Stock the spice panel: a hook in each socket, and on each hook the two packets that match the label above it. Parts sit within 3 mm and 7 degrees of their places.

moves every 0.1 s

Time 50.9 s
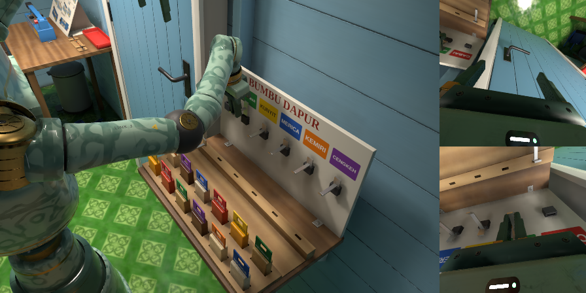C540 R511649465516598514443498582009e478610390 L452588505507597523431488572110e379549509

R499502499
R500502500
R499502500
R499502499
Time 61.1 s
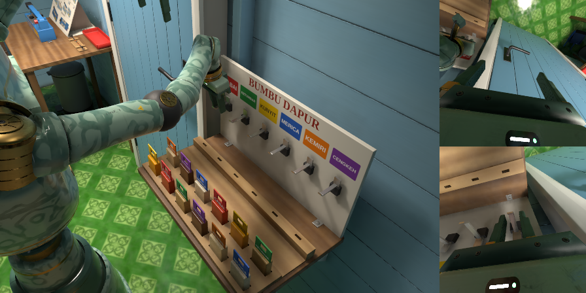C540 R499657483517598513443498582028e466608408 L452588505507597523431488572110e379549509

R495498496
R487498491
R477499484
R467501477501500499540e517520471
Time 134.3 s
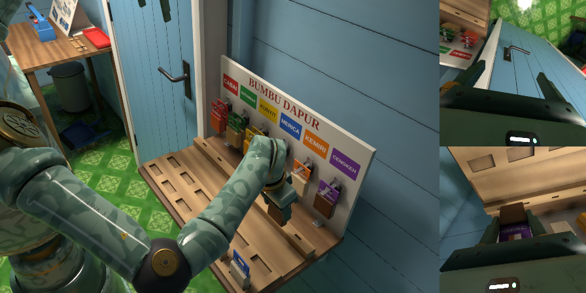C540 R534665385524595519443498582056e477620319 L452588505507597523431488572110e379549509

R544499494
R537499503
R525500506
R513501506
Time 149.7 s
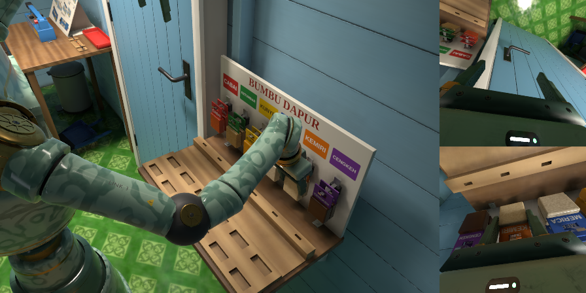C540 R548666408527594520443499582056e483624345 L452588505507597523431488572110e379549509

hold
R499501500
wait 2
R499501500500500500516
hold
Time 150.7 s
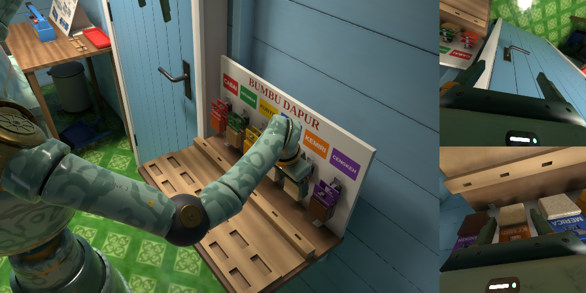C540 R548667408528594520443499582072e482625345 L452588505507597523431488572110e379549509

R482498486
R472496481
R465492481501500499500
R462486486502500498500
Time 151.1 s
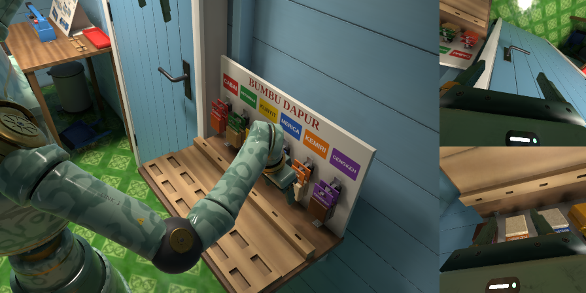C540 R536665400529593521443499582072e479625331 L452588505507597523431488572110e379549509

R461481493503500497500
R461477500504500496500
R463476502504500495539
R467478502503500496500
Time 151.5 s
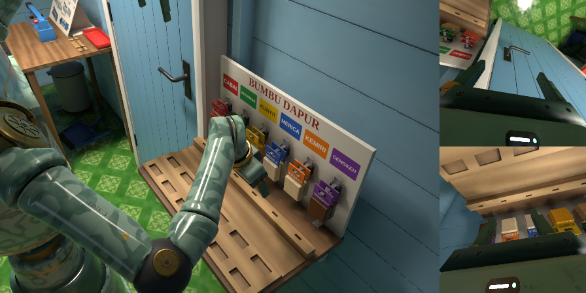C540 R519656399536590525443499582087e475621319 L452588505507597522431488572110e379549509

R475483502503500497500
R484489502
R492494501501500500500
hold
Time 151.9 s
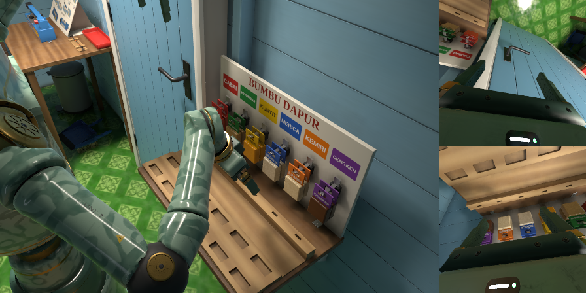C540 R511651400538588528443499582110e475619316 L452588505507597523431488572110e379549509

R499499500500500500500
hold
hold
hold
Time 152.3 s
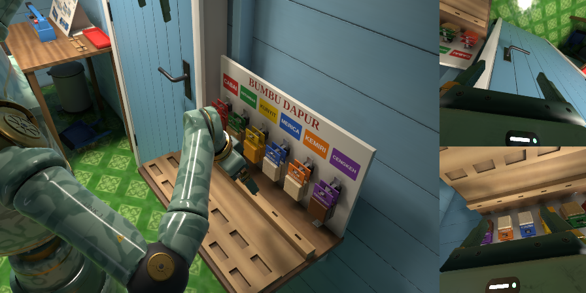C540 R511651400538588528443499582110e475619316 L452588505507597523431488572110e379549509

hold
hold
hold
hold
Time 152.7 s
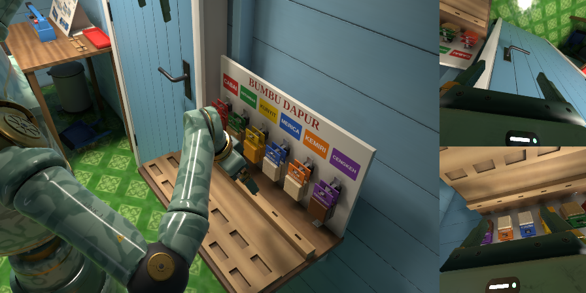C540 R511651400538588528443499582110e475619316 L452588505507597523431488572110e379549509

done
